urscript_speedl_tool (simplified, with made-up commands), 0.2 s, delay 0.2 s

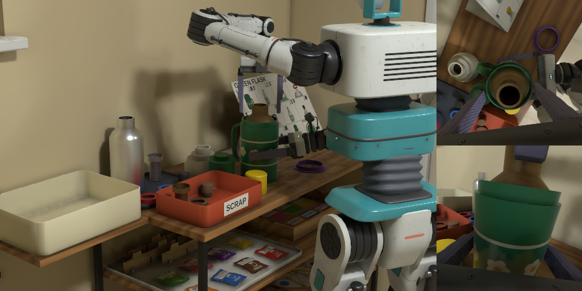R 114 632 2169, -98 18 6, 6 0 100, 123. L 134 493 2168, 0 100 0, 100 0 -5, 106. Base. Camera 725, 0 27 96, 100 0 0

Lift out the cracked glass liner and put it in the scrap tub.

right: speedl(in_tool([0.000, 0.000, 0.000, 0.00, 0.00, 0.00]), a=5)
right: rq_move(31)
left: speedl(in_tool([0.001, 0.000, 0.000, 0.00, 0.00, 0.00]), a=5)
left: rq_move(178)
set_base([0.000, 0.000, 0.00])
